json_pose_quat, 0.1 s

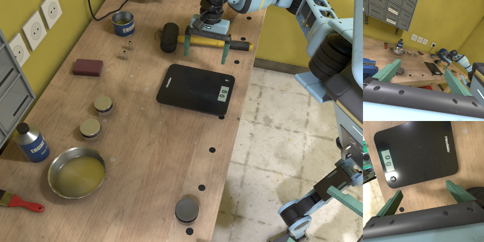R 238 -572 943, 21 18 -96, 69 -72 2, 110. L 392 36 1134, 27 -96 -7, -94 -28 21, 110. Camera 704 127 1741, -28 -52 -81, -88 48 -1
{"right": {"position": [0.238, -0.572, 0.943], "rotation": [0.043, -0.918, -0.372, -0.130], "gripper": 0.110}, "left": {"position": [0.392, 0.036, 1.134], "rotation": [0.467, 0.626, -0.378, 0.497], "gripper": 0.110}}

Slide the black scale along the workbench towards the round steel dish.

{"right": {"position": [0.243, -0.583, 0.925], "rotation": [0.038, -0.916, -0.385, -0.101]}}
